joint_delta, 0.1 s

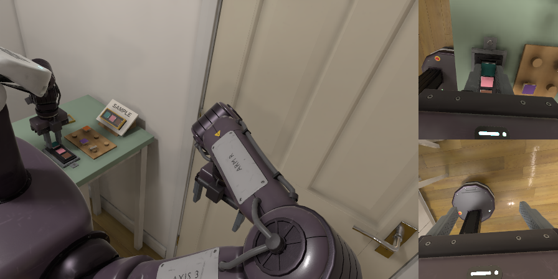R joints -20 139 45 122 -73 45 157, 391 -209 1097, 0 0 -100, 0 -100 0, 110. L joints 5 108 -20 112 -70 11 23, 354 470 901, 0 0 -100, 100 4 0, 25. Torso joints 689. Base. Camera -35 -396 1663, 68 40 -61, 60 -78 17

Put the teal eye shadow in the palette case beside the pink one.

L495496503497500497499496 B500500500
